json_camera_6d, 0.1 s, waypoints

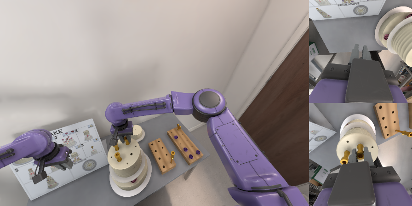R -150 196 552, 2 76 64, 99 -9 8, 22. L -406 293 480, 0 77 64, 98 -14 16, 14. Base. Camera 829, 0 -77 -63
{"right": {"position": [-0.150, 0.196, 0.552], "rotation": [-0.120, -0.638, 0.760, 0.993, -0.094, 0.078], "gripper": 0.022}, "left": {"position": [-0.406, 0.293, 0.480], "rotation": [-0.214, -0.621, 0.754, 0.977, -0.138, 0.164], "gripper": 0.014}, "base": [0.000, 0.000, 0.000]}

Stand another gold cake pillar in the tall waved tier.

{"right": {"position": [-0.149, 0.208, 0.562], "rotation": [-0.120, -0.637, 0.762, 0.992, -0.097, 0.075], "gripper": 0.000}, "left": {"position": [-0.406, 0.292, 0.481], "rotation": [-0.214, -0.620, 0.755, 0.977, -0.138, 0.164], "gripper": 0.014}, "base": [0.000, 0.000, 0.000]}
